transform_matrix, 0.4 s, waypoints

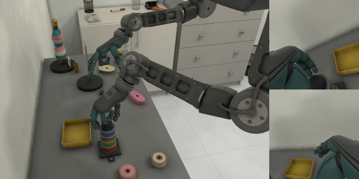R 364 -159 207, 16 62 -77, 97 -25 0, 96, tips 15 -12 123, 23 106 124, 6 106 125, -10 40 66. L 414 44 135, 1 1 -100, -97 -23 -1, 47, tips 16 -16 124, 24 -78 125, 6 -78 125, -10 -40 64. Base. Camera 517 650 702, -26 -77 -58, -95 31 0
right matrix: 0.186 0.969 0.160 0.364 0.743 -0.246 0.623 -0.159 0.643 0.003 -0.766 0.207; gripper: 0.096; thumb: 0.015 -0.012 0.123; index: 0.023 0.106 0.124; middle: 0.006 0.106 0.125; ring: -0.010 0.040 0.066
left matrix: 0.233 -0.972 0.010 0.414 -0.972 -0.233 0.008 0.044 -0.005 -0.012 -1.000 0.135; gripper: 0.047; thumb: 0.016 -0.016 0.124; index: 0.024 -0.078 0.125; middle: 0.006 -0.078 0.125; ring: -0.010 -0.040 0.064
base: 0.000 0.000 0.000

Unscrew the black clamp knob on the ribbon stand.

right matrix: 0.186 0.969 0.161 0.364 0.742 -0.246 0.623 -0.158 0.644 0.003 -0.765 0.208
left matrix: -0.619 -0.785 0.012 0.414 -0.786 0.619 -0.003 0.045 -0.005 -0.011 -1.000 0.136; gripper: 0.046; middle: 0.006 -0.077 0.125; ring: -0.010 -0.041 0.065
